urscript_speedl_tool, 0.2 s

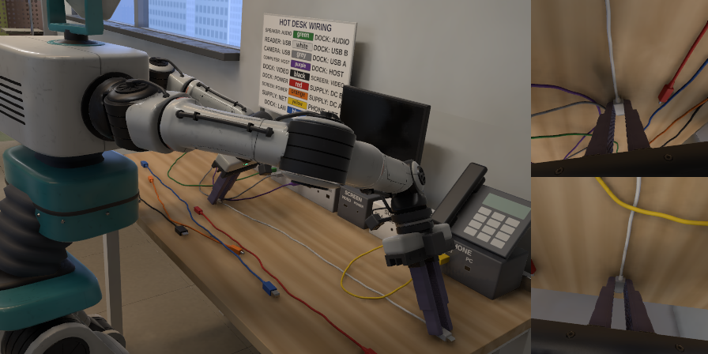R 333 506 705, 27 87 -42, 83 0 55, 16. L -100 506 1219, -39 87 31, -62 0 -78, 16. Base. Camera 1284, 2 34 94, 100 -6 0

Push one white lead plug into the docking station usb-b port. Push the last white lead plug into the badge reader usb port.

speedl(in_tool([-0.008, -0.103, -0.067, -0.09, 0.00, -0.17]), a=5) # right
rq_move(255) # right
speedl(in_tool([-0.040, -0.044, -0.088, 0.11, 0.00, 0.18]), a=5) # left
rq_move(255) # left
set_base([0.000, 0.000, 0.00])
